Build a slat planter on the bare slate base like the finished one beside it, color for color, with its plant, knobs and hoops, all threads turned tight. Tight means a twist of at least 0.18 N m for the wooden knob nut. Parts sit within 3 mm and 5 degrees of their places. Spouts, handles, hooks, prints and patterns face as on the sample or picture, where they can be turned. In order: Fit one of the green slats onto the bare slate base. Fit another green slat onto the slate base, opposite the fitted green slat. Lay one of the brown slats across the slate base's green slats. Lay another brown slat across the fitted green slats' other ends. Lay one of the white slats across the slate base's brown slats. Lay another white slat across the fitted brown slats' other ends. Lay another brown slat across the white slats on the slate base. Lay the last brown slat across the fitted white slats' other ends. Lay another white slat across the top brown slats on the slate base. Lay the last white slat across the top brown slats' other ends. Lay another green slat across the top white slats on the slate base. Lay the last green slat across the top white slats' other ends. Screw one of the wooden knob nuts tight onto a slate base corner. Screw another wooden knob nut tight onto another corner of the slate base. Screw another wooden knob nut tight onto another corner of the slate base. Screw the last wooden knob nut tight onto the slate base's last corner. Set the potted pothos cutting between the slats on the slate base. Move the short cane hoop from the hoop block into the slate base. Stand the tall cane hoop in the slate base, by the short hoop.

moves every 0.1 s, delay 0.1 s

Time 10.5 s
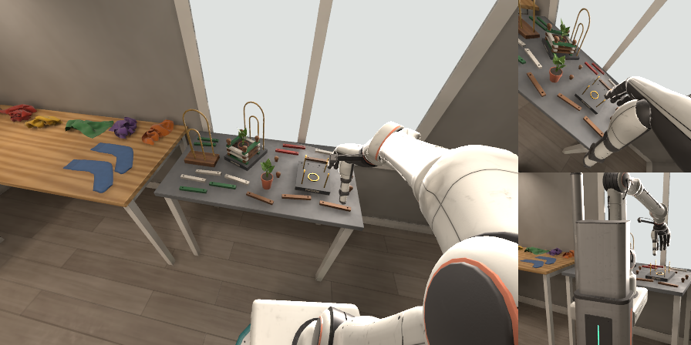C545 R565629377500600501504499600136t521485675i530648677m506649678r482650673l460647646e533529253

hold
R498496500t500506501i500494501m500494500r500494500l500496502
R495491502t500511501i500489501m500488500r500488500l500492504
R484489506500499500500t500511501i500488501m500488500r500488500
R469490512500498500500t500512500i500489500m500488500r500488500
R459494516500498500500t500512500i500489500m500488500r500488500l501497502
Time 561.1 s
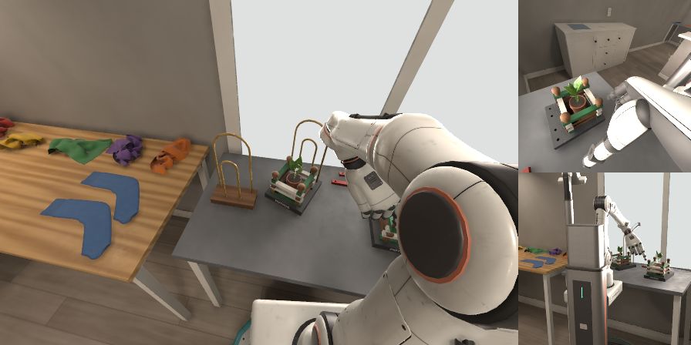C545 R588628351535590524542507410100t522484675i521648676m509562606r486556595l470555585e537529269

R511500498 B502511500
R512500497 B502512500
R513499497 B502513500
R514499496 B502514500
R514499496 B503515500
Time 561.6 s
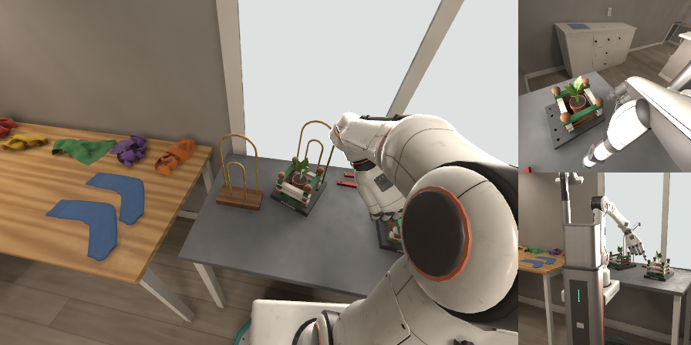C545 R594628349535590524542508410100t522484675i521648676m509562606r486557595l470556585e537529268

R515500496 B503515499
R515500497 B503516499
R516500496 B502516500
R515499496 B502516500
R516499496 B503516500
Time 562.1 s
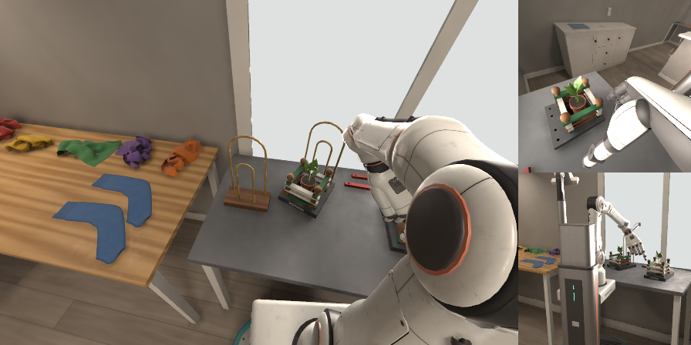C545 R602628348535590524542508410100t522484675i521648676m509562606r486557595l470556585e537529268

R516499497 B503516500
R515500497 B503515500
R514500496 B502514500
R514499496 B502514500
R513499496 B502513500
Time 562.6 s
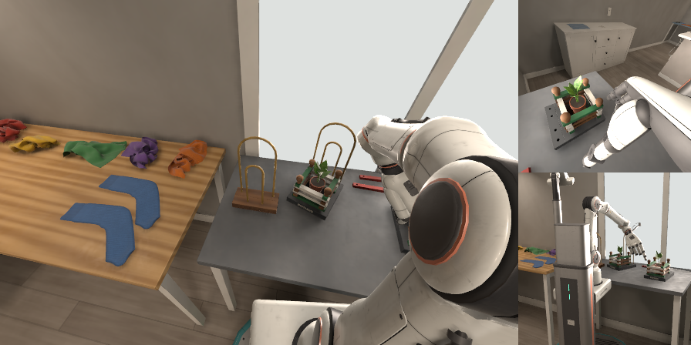C545 R611628346535590524542508410100t522484675i521648676m509562606r486557595l470556585e539529269

R511499497 B502512500
R510500497 B502511500
R509500497 B502509500
R508499498 B501508500
R507499499 B501507500
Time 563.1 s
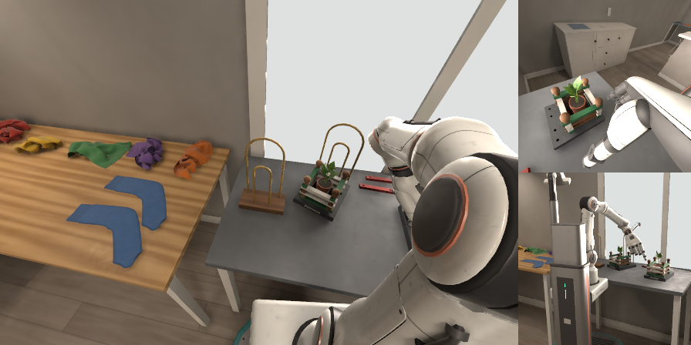C545 R618628344535590524542507410100t522484675i521648676m509562606r486557595l470556585e540529269

R506499498 B501506500
R504500499 B501504500
R502500499
hold
hold
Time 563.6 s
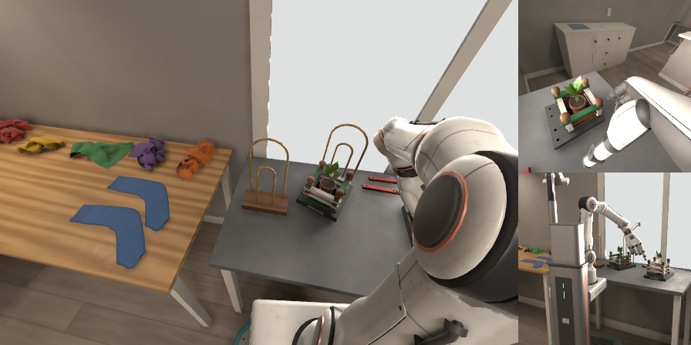C545 R620628344536590524542507410100t522484675i521648676m509562606r486557595l470556585e540529270

hold
R498494500500501501500t500506501i500499500
R494487501500503502500t500512502i500494502
R484480503501505503500t500516501i500489501
R474477505501507505500t500513500i500485501
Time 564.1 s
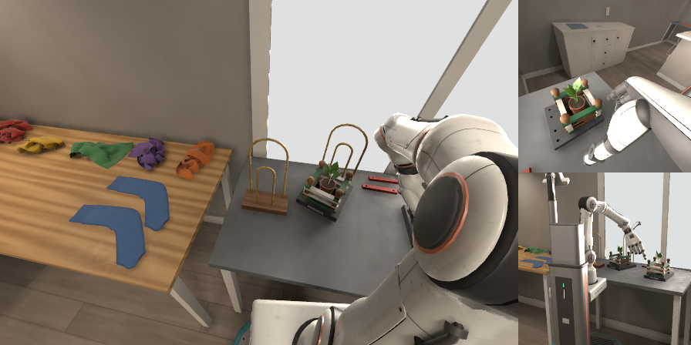C545 R619625344535591523540508409093t522490676i521646677m509562606r486557595l470556585e540529269

R464479505501509506500t500511500i500488500
R456484506502510507500t500511500i500489500
R451489505502511507500t500514500i500487500
R450492503502511508500t500513500i500488500
R451495502503510509500t500511500i500488500
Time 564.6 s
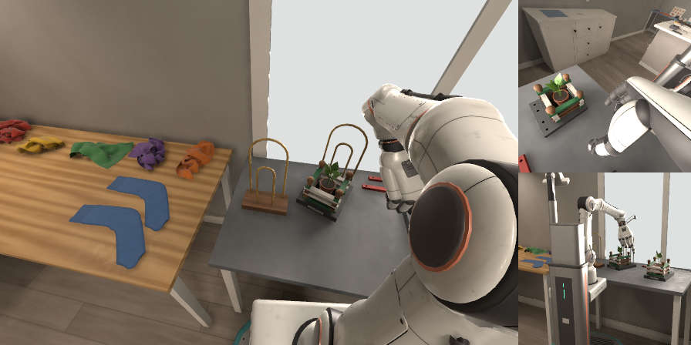C545 R598615346529593521523514404061t522511677i522625678m509562606r486557595l470556585e538529268

R451496501504509509500t500510500i500488500
R450496501504509508500t500509500i500488500
R451494501503508508500t500509500i500488500
R452492503503507508500t500509500i500488500
R453490505504506508500t500509500i500488500
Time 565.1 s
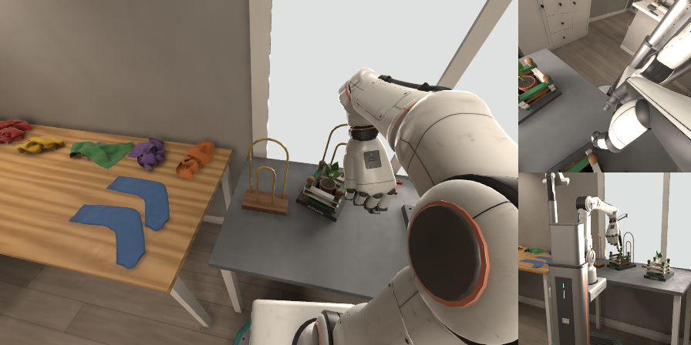C545 R571612347520595522503522403036t522527677i522606678m509562606r486557595l470556585e536529265

R454486507504505508500t500510500i500488500
R454483508504504507500t500511500i500493500
R455481510504503506500t500509500i500494500
R457479512503503505500t500504500i500496500
R458477514503503505500t500500499i500497499
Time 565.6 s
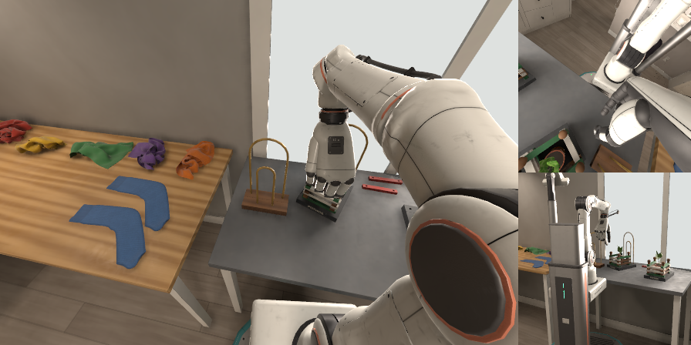C545 R544604352512595528491529405013t522542677i522591678m509562606r486557595l470556585e536529263

R460476515503502505500t500505498i501493498m500500498r500501498l500500499
R461475516503502504500t500502499i500497499m500500499r500500499l501500500
R461475518503501504500t500507499i500494499m500500498r500501497l500500498
R462475519502501503500t500510498i501491498m500500495r500500496l501500496
R463475519502501502500t501512497i502489497r500500496
